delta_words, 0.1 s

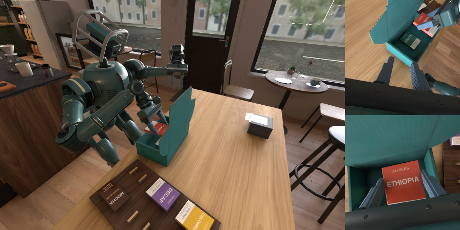R -39 460 556, 50 83 -23, -43 1 -90, 73. L 35 360 792, 1 73 -69, -100 1 0, 35. Base. Camera 593, 2 57 82, 100 -3 0

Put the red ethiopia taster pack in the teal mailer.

R right 15 down 2 away 33 cw 1 tipleft 1 close 4 L right 0 B500500500
